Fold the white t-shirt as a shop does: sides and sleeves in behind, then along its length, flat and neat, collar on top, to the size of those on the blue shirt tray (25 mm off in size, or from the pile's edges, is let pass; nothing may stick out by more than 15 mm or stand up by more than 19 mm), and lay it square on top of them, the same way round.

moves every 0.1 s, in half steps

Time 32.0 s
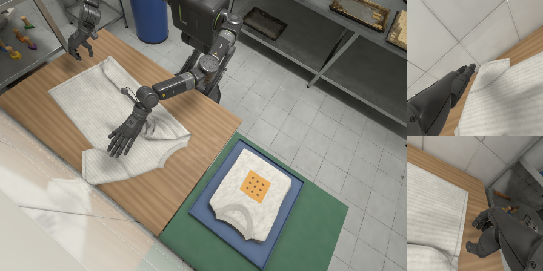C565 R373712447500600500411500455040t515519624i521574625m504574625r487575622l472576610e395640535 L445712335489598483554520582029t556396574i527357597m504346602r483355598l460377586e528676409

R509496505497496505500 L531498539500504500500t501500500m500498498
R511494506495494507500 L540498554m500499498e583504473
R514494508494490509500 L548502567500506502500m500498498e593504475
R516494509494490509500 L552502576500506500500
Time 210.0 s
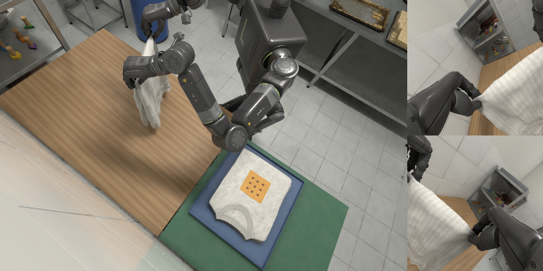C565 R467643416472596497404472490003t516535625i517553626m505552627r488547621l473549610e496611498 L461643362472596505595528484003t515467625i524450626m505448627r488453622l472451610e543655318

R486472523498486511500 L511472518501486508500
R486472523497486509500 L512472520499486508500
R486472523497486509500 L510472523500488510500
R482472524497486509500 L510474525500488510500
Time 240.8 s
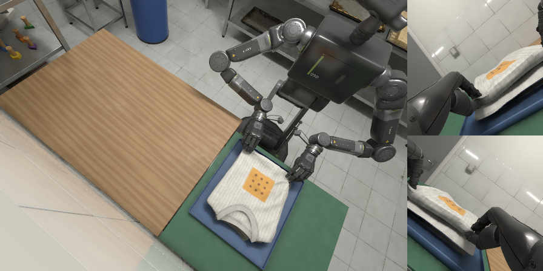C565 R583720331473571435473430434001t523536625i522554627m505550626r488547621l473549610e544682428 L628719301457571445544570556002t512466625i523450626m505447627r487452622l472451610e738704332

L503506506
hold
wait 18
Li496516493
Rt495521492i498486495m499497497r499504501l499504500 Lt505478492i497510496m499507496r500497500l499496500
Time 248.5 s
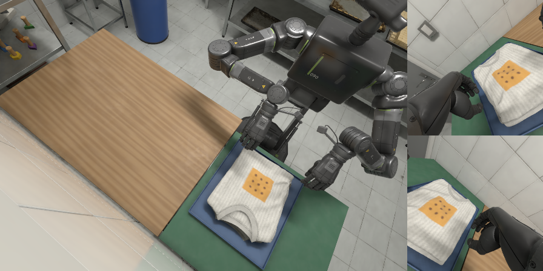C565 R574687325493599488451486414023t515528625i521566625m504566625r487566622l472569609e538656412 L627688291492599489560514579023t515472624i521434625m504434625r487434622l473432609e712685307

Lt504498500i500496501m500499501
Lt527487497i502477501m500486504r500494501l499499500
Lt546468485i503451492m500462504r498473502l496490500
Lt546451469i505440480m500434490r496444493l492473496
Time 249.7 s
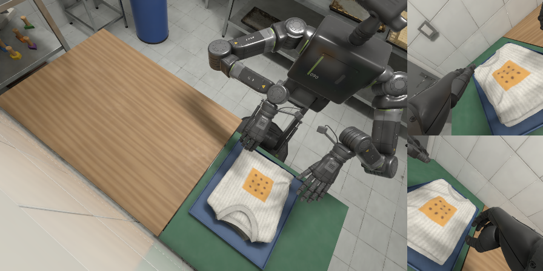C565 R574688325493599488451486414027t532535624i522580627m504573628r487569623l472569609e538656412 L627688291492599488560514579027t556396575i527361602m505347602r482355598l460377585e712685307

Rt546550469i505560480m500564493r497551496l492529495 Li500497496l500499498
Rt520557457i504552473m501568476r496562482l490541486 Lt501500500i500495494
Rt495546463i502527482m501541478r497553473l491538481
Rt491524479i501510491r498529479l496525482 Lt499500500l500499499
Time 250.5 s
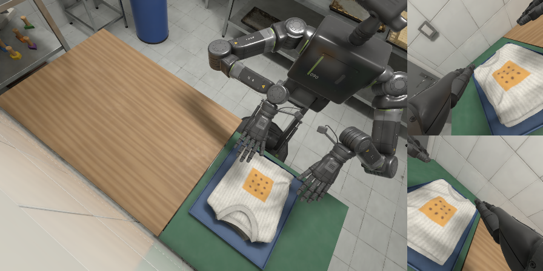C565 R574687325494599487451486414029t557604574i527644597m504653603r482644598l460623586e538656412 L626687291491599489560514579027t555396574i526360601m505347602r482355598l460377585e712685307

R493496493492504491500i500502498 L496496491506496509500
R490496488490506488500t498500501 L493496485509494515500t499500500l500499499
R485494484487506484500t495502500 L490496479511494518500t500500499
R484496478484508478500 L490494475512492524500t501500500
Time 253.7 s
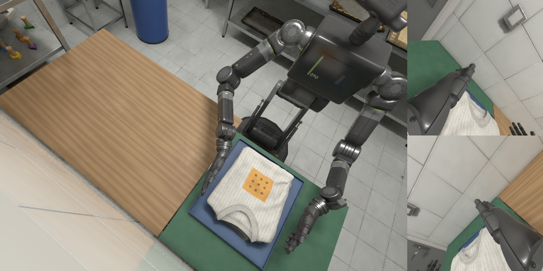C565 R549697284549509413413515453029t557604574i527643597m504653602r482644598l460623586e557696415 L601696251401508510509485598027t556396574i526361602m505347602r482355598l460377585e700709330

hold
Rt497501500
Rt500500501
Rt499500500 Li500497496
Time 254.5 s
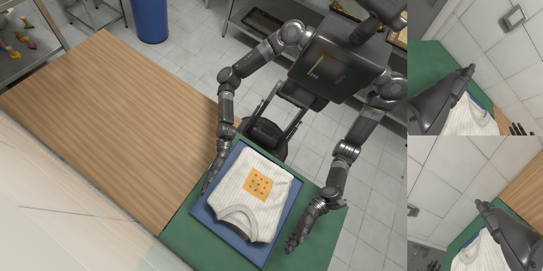C565 R549696284548509413413515453029t555604574i527643597m504653602r482644598l460623586e557696415 L601696252401509510509484598028t556396574i526360601m505347602r482355598l460377585e699709330

hold
Rt500500501 L502498502i500501500
Li500497496
Rt499500500
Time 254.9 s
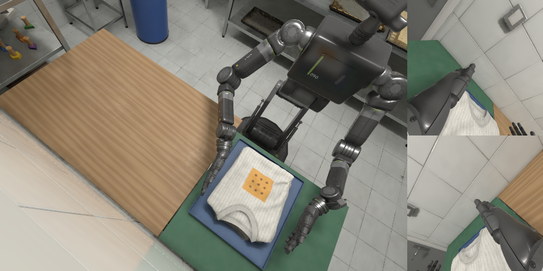C565 R549696284548509413413515453030t556603575i527643597m504653602r482644598l460623586e557696415 L601696252401509510509484598027t556396574i526361602m505347602r482355598l460377585e699709330

R502500500t501500500 L500500500498500500500
R502502498500500502500 L500504500496500499500
R501508494499500504500t499501500 L496510501493500497500
R501510492499500508500t499501500 L496516499493500495500i500501500
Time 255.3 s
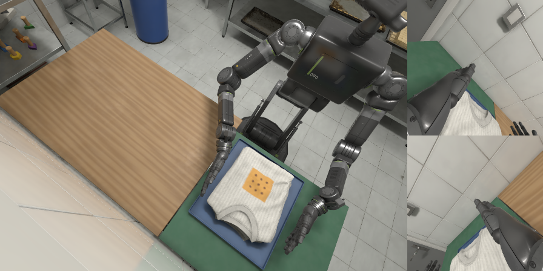C565 R549698283548509413413514453030t557604574i527643597m504653602r482644598l460623586e557696414 L600698252401510510508487599028t556396574i526359600m505347602r482355598l460377585e699709330

R501514492501500508500 L494520499491500494500i501497496
R501514492501500508500t501500500 L494518499490500492500
R501516492501500508500t499501500 L492520501490500492500
R502516489501500508500 L492520501491500494500i500497496
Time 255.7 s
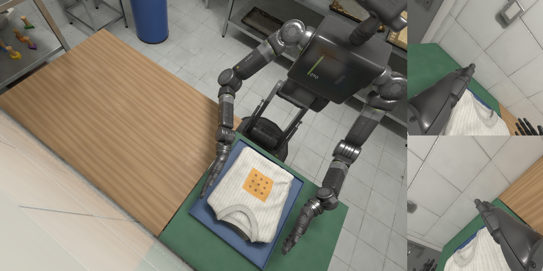C565 R549701282548512413412510453030t557604574i527643597m504653602r482644598l460623586e558696412 L599702251402515509508492599028t556396574i527359600m505347602r482355598l460377585e699708329

R502514489499500508500t501500500 L492522501491500494500i500501500
R503516491499500508500t499500500 L492522501491500494500i500497496
R503516491501500508500 L491522504491500494500
R505516491501500508500 L491522504491500494500
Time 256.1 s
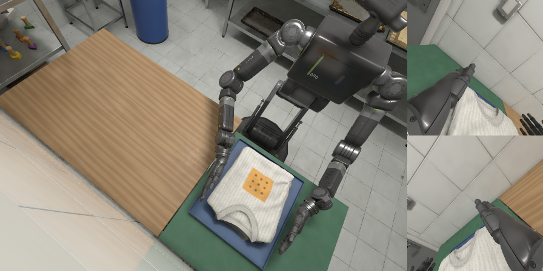C565 R549704279547515413412505453029t556604574i527643597m504653602r482644598l460623586e560697410 L597707251402520508508498600028t556396574i526360601m505347602r482355598l460377585e698708329

R506516491501500508500 L491524504493500493500
R506518491501500506500 L491524504493500495500i500501500
R506520491501500506500 L489526506493502495500i500497497
R506518491 L489526506495502495500
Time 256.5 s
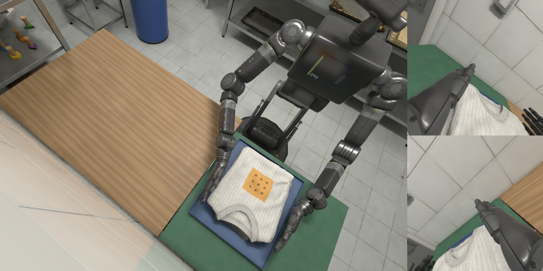C565 R550709277547518413412501453029t556604574i527643597m504653602r482644598l460623586e562698407 L594713252403525508509503600028t556396574i526360601m505347602r482355598l460377585e698708329

R505514493501500504500 L492522503495500497500
R505510495 L495516505i500500499
L496506503i500500499
R502500502500500502500 Li500500499
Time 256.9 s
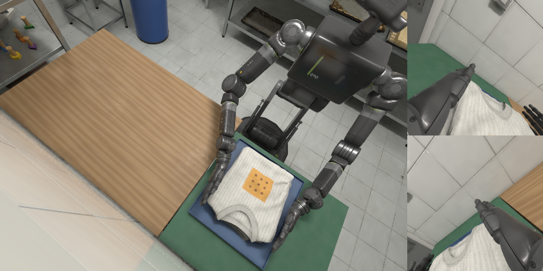C565 R551711276546519414412500453029t556604574i527643597m504653602r482644598l460623586e564698406 L593716252404526507509505600027t556396574i526360601m505347602r482355598l460377585e697707328

Li501497496
hold
hold
R504496499 L501496504
L499496504i500497496
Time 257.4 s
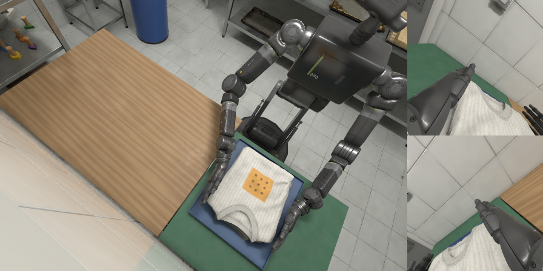C565 R551711276546520414412500453029t556604574i527643597m504653602r482644598l460623586e564698406 L593716252404526507509505600028t556396574i527360601m505347602r482355598l460377585e697707328

R506496499 L497498505
R506498499 L495498505500500498500
R509498496 L495496507
R509498496 L495496507
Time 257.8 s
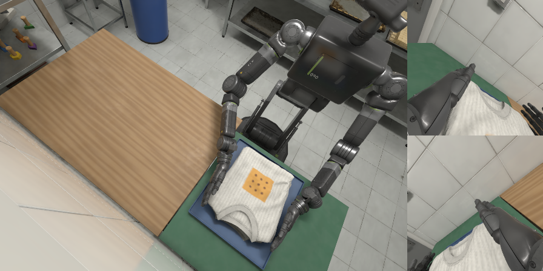C565 R552711275546519414412500453029t556604574i527643597m504653602r482644598l460623586e564699405 L592716253404527507509505600028t556396574i526360601m505347602r482355598l460377585e696708329

R509498496 L495498505
R509498496 L495498505
R508496497 L495496507
R508496497 L495498507
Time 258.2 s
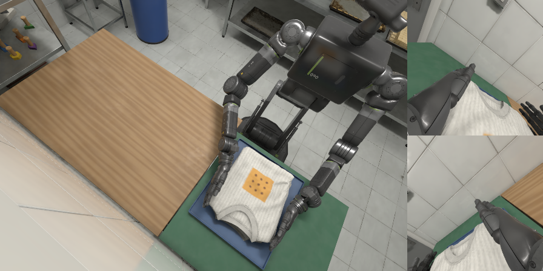C565 R553711274546519414412500453029t556604574i527643597m504653602r482644598l460623586e566699404 L591716254404527507509505600028t556396574i526359601m505347602r482355598l460377585e695708330

R508498497 L493498507
R509498496 L493498507
R509498496 L495496507
R509498496 L495496507
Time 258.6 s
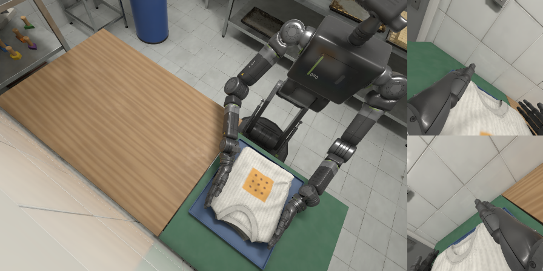C565 R555711273546519414412500453029t556604574i527643597m504653602r482644598l460623586e567700403 L589716255404527507509505600028t556396574i526359601m505347602r482355598l460377585e693708331

R510498498 L495496505
R508498499 L493498505
R508498497 L495498505
R508496497 L495498507i500501500
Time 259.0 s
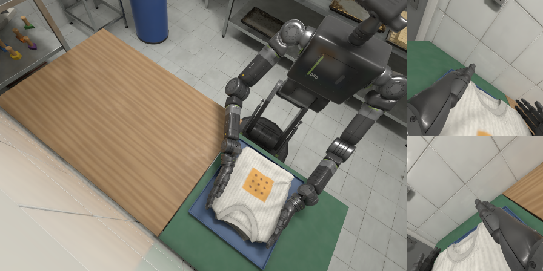C565 R556711272546520414412500453029t556604574i527643597m504653602r482644598l460623586e568700403 L588716256404527507509505600028t556396574i526359601m505347602r482355598l460377585e692709332

R506496497 L497496505500500498500i500497496
R506496499 L497496505
hold
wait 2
R500498502 L502498502
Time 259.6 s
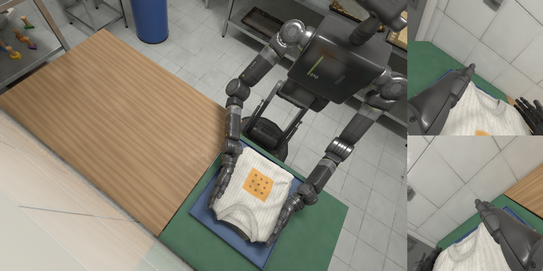C565 R557711272546520414412500453029t556604574i527643597m504653602r482644598l460623586e569700402 L587716256404528507509505600028t556396574i526359601m505347602r482355598l460377585e691709332

R497498505 L504498499i500501500
R495498507 L508498499i501497496
R493498507498500500500 L509498496
R491498508 L511498496
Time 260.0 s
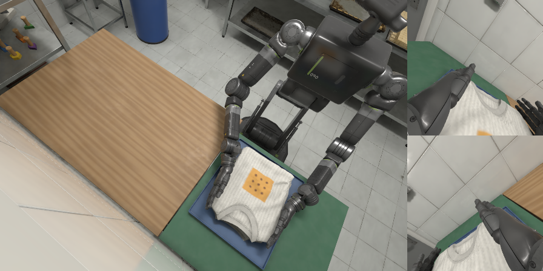C565 R556711273546519413412499453029t556604574i527643597m504653602r482644598l460623586e568700403 L588716256404528507509505600028t556396574i527360601m505347602r482355598l460377585e692709332

R489498508 L511498494500500502500
R490496510 L511496494i500501500
R490498510 L513496494i500497496
R490498510 L513496494
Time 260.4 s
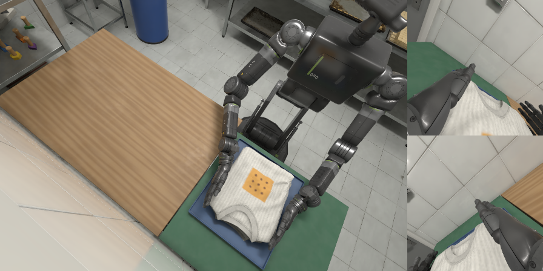C565 R554711274546519413412499453029t556604574i527643597m504653602r482644598l460623586e566700404 L590716254404527507509504600027t556396574i526361603m505347602r482355598l460377585e694708330

R492496510 L511494494
R492488510502500500500 L509486496502500500500
R495480509506500499500 L510474498504500497500
R497464509508500499500e473480509 L510458500506498497500i500501500
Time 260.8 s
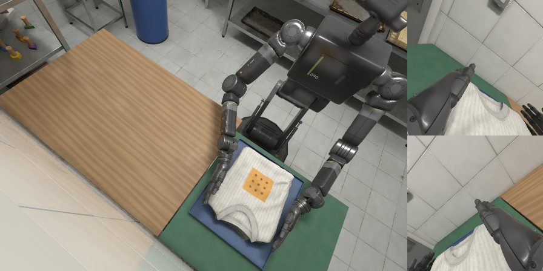C565 R552710275546520414412500453029t556604574i527643597m504653602r482644598l460623586e564698406 L592714253404527508509503600028t556396574i526359600m505347602r482355598l460377585e695708330

R498454511508500499500e473478509 L508448501506498497500i500497496e499496496
R498446511506502499500e473478509 L508440501506498497500e507490484
R502448510506502499500e475480508 L510438498503498495500e512486478
R504452509508500501500e475476506 L510444500503500493500
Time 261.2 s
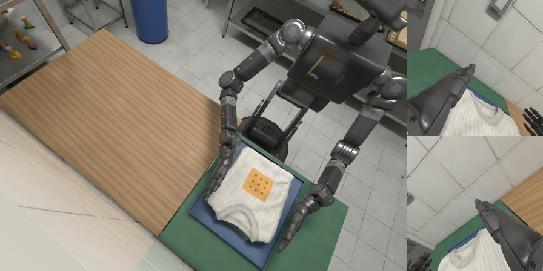C565 R551700277546524414411504454029t556604574i527643597m504653602r482644598l460623586e559695408 L594702253405530507507499600028t556396574i526359600m505347602r482355598l460377585e696707329

R502456512511498504500 L511452502501502492500i500501500
R505462517514494512500 L512460508495504485500i501498497
R508468521516492522500 L515466514490508477500i501497496
R511470528519490525500 L518468521487510474500
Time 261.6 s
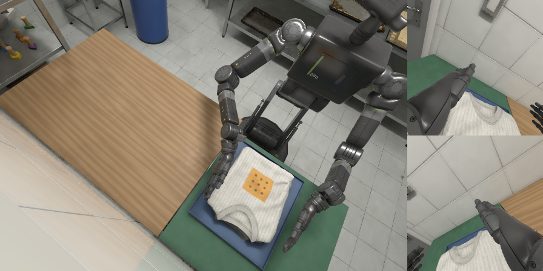C565 R552694281546537419413500451029t556604574i527643597m504653602r482644598l460623586e553689409 L596696254409541509510502599027t556396574i527360601m505347602r482355598l460377585e697705325

R516472534519488525500 L523468524485512474500
R521472537521488525500 L526472532485510474500
R523474541521490525500 L529472536485510474500
R526476544519490525500 L529474539487510474500
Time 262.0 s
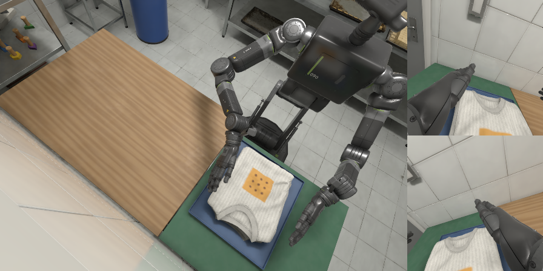C565 R556689288543554428417493445029t556604574i527643597m504653602r482644598l460623586e547681413 L602691260418557510518509598028t556396574i527360601m505347602r482355598l460377585e702702322

R526478546518490523500e471460521 L529476539487512472500
R526480546521488525500 L530478541487512472500
R526482546521488525500 L530482541487512474500
R526488544521488525500 L530486541487512474500
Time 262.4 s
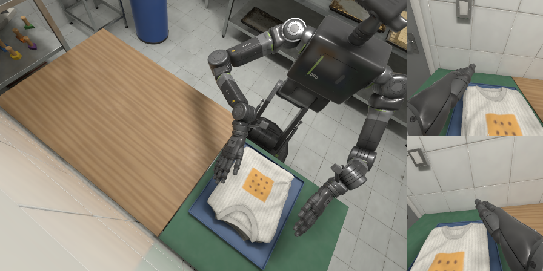C565 R560687296539568438422488439029t556604574i527643597m504653602r482644598l460623586e542674417 L607688267429570510526513596028t556396574i527360601m505347602r482355598l460377585e707700318

R526490542518490523500 L529490538485510474500
R523492539518490523500 L527492536485510474500
R523494539521490525500 L524494534487510474500
R523494537521488525500 L524494532487512474500
